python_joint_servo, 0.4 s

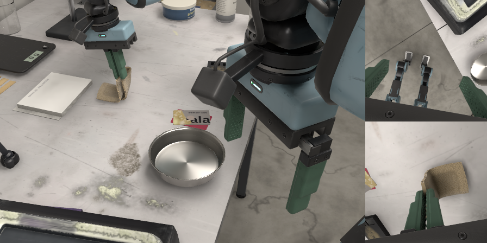R joints 120 81 -92 83 -82 98 -43, 428 -567 75, -14 13 -98, 70 -69 -19, 4. L joints 144 8 -87 88 116 -97 82, 432 -27 264, 0 0 -100, 0 -100 0, 110. Torso joints 401. Camera 647 211 567, -35 -70 -63, -90 44 1
right.servo_j([2.097, 1.409, -1.610, 1.450, -1.431, 1.716, -0.747])
right.gripper.move(0.004)
left.servo_j([2.509, 0.144, -1.527, 1.537, 2.028, -1.688, 1.433])
left.gripper.move(0.110)
torso.move(0.401)

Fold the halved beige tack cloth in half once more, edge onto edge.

right.servo_j([2.097, 1.400, -1.608, 1.429, -1.431, 1.722, -0.759])
right.gripper.move(0.000)
left.servo_j([2.508, 0.143, -1.527, 1.536, 2.028, -1.689, 1.432])
